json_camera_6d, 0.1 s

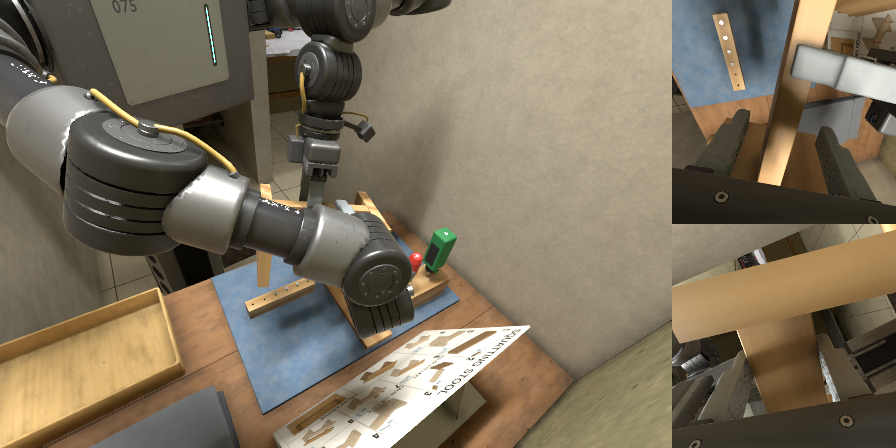R 4 -5 566, -23 -50 84, -19 87 46, 55. L -48 -33 540, -18 87 47, 24 50 -83, 60. Base. Camera 723, 9 -73 -68
{"right": {"position": [0.004, -0.005, 0.566], "rotation": [0.955, 0.049, 0.292, -0.186, 0.866, 0.464], "gripper": 0.055}, "left": {"position": [-0.048, -0.033, 0.540], "rotation": [0.955, 0.038, 0.294, 0.237, 0.499, -0.834], "gripper": 0.060}, "base": [0.000, 0.000, 0.000]}

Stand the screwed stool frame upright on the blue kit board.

{"right": {"position": [0.003, -0.006, 0.565], "rotation": [0.954, 0.052, 0.295, -0.190, 0.866, 0.463], "gripper": 0.045}, "left": {"position": [-0.050, -0.021, 0.547], "rotation": [0.954, 0.041, 0.296, 0.238, 0.493, -0.837], "gripper": 0.060}, "base": [0.000, 0.000, 0.000]}
